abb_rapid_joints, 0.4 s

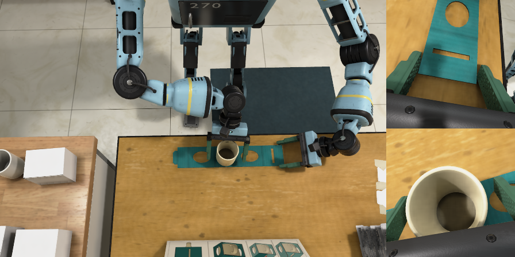R joints 85 8 -98 95 -162 87 100, 510 23 801, 68 -5 -73, -7 -100 0, 108. L joints 49 40 -35 77 -78 71 -86, 491 220 765, 1 -81 -59, -100 -2 0, 75. Torso joints 440. Base. Camera 795 -75 1819, -35 -1 -93, -1 100 -1
T_ROB_R: MoveAbsJ [84.8,8.1,-98.1,94.5,-162.0,86.8,99.7], vmax, fine, tool0;
T_ROB_R: g_MoveTo 107.6;
T_ROB_L: MoveAbsJ [49.1,40.3,-35.5,76.8,-78.1,71.3,-85.8], vmax, fine, tool0;
T_ROB_L: g_MoveTo 74.8;
Set_torso [439.5];
Set_base [0.0,0.0,0.0];

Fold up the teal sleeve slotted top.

T_ROB_R: MoveAbsJ [89.5,8.2,-99.8,97.9,-156.7,88.5,101.4], vmax, fine, tool0;
T_ROB_L: MoveAbsJ [50.6,42.1,-37.4,81.8,-82.2,70.4,-79.4], vmax, fine, tool0;
T_ROB_L: g_MoveTo 66.1;
Set_base [0.0,0.1,0.0];
